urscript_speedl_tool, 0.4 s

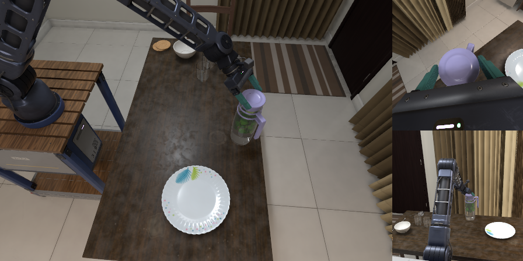R 211 595 546, 62 68 -38, -52 0 -85, 92. Camera 878, 0 83 56, 100 0 0

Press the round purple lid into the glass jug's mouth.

speedl(in_tool([0.005, 0.000, -0.004, 0.00, 0.00, 0.00]), a=5)
rq_move(70)
